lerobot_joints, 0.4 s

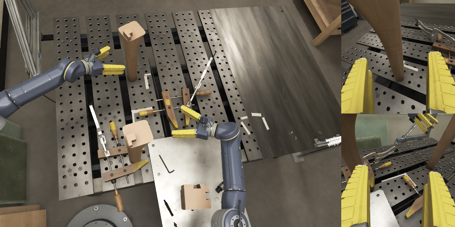R joints 75 36 -78 56 -55 86 -114, 730 -167 276, -4 95 -32, 100 4 0, 104. L joints 72 37 -71 70 -116 27 -4, 901 221 278, 81 -46 -37, -49 -87 0, 104. Camera 343 -154 1198, 41 3 -91, 37 -92 14
{"right_j1.pos": 75.1, "right_j2.pos": 36.2, "right_j3.pos": -78.0, "right_j4.pos": 56.2, "right_j5.pos": -55.0, "right_j6.pos": 86.5, "right_j7.pos": -113.9, "right_grip.pos": 94, "left_j1.pos": 71.6, "left_j2.pos": 36.7, "left_j3.pos": -71.4, "left_j4.pos": 69.9, "left_j5.pos": -115.8, "left_j6.pos": 27.2, "left_j7.pos": -3.9, "left_grip.pos": 95}

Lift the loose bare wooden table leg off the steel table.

{"right_j1.pos": 75.0, "right_j2.pos": 35.8, "right_j3.pos": -77.6, "right_j4.pos": 56.5, "right_j5.pos": -54.7, "right_j6.pos": 85.5, "right_j7.pos": -112.7, "right_grip.pos": 94, "left_j1.pos": 71.5, "left_j2.pos": 34.6, "left_j3.pos": -70.5, "left_j4.pos": 65.3, "left_j5.pos": -113.2, "left_j6.pos": 24.6, "left_j7.pos": -6.7, "left_grip.pos": 94}
